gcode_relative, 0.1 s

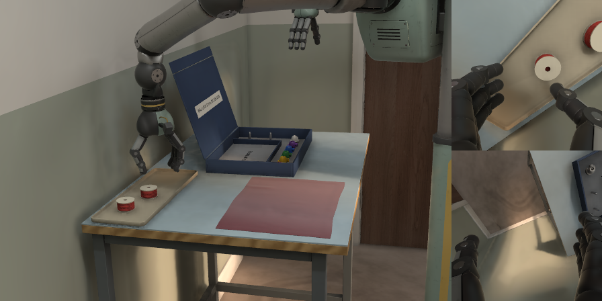R 514 -317 298, 0 0 -100, 0 100 0, 126, tips 0 -75 145, 23 74 147, 0 74 147, -23 74 147. L 503 488 77, 0 -2 -100, 51 86 -2, 62, tips 0 41 145, 23 -39 147, 0 -39 147, -23 -39 146. Base. Camera -499 1568 535, 57 -78 -28, -81 -58 -4

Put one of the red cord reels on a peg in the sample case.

T2 G91 G1 X2.5 Y11.5 Z-0.1 A-0.1 B-0.1 C-1.2 S62.6
